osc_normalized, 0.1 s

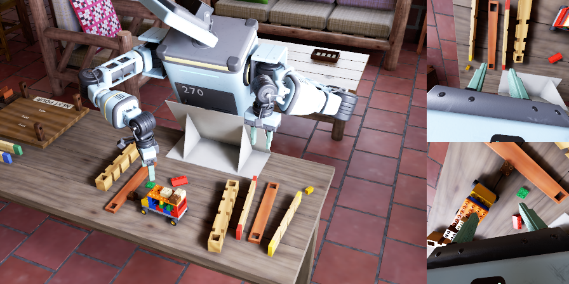R 486 -64 149, 1 -1 -100, -69 -73 0, 82. L 382 337 314, 0 -1 -100, -6 -100 1, 43. Base. Camera 1618 722 1244, -74 -34 -58, -40 92 -2

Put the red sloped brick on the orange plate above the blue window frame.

[-0.046, -0.023, -0.017, -0.005, 0.008, 0.118, -0.48, 0.000, 0.000, 0.000, 0.000, 0.000, 0.000, 0.23, 0.000, 0.000, 0.000]
